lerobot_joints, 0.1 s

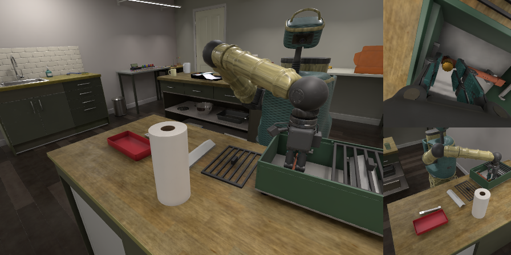R joints 127 4 66 83 130 77 145, 715 195 94, 0 0 -100, -98 -19 0, 34. Torso joints 422. Camera 1271 288 453, -69 -60 -39, -64 76 -4
{"j1.pos": 126.5, "j2.pos": 4.3, "j3.pos": 65.6, "j4.pos": 83.2, "j5.pos": 129.8, "j6.pos": 77.2, "j7.pos": 145.2, "grip.pos": 30, "t1.pos": 422.0}

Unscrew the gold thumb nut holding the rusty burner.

{"j1.pos": 127.5, "j2.pos": 3.8, "j3.pos": 64.1, "j4.pos": 83.2, "j5.pos": 131.2, "j6.pos": 76.1, "j7.pos": 155.4, "grip.pos": 30, "t1.pos": 423.1}
